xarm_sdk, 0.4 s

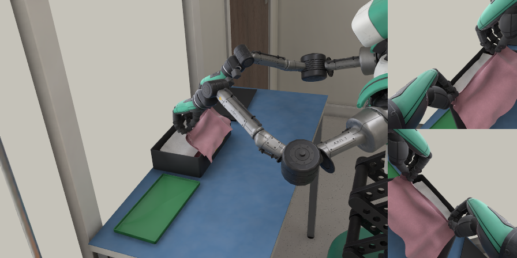R 675 63 146, 13 4 -99, 95 28 14, 0, tips 14 46 122, 19 57 125, 4 54 124, -12 51 121, -28 54 109. L 678 236 149, 15 -3 -99, -95 26 -15, 0, tips 12 -45 121, 21 -44 124, 2 -48 126, -13 -47 122, -28 -49 109. Base. Camera 112 1360 849, 38 -78 -49, -92 -39 -8
right.set_servo_cartesian([674.7, 63.2, 145.6, 172.2, -0.3, 106.2])
right.set_gripper_position(0)
right.move_thumb(14.0, 46.4, 121.6)
right.move_index(19.0, 57.0, 125.2)
right.move_middle(4.2, 54.4, 123.8)
right.move_ring(-12.4, 51.0, 121.3)
right.move_little(-28.0, 53.5, 109.2)
left.set_servo_cartesian([677.5, 236.0, 148.9, -171.4, 0.3, -105.4])
left.set_gripper_position(0)
left.move_thumb(11.8, -44.9, 121.5)
left.move_index(21.4, -44.4, 123.6)
left.move_middle(1.8, -48.1, 126.4)
left.move_ring(-12.8, -47.2, 122.0)
left.move_little(-27.8, -49.3, 109.2)
base.move(0.0, 0.0, 0.0)

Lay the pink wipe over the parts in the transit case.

right.set_servo_cartesian([699.0, 63.7, 132.7, 170.8, -0.4, 106.2])
right.move_thumb(18.3, 68.1, 110.4)
right.move_index(19.4, 39.9, 118.1)
right.move_middle(4.3, 49.1, 121.5)
right.move_little(-27.9, 53.5, 109.2)
left.set_servo_cartesian([702.2, 236.6, 136.2, -170.0, 0.4, -105.3])
left.move_thumb(18.7, -66.0, 110.0)
left.move_index(18.7, -31.2, 117.6)
left.move_middle(4.5, -38.7, 121.3)
left.move_ring(-12.8, -47.9, 121.9)
left.move_little(-27.8, -49.8, 109.2)
base.move(0.0, -0.1, 0.0)
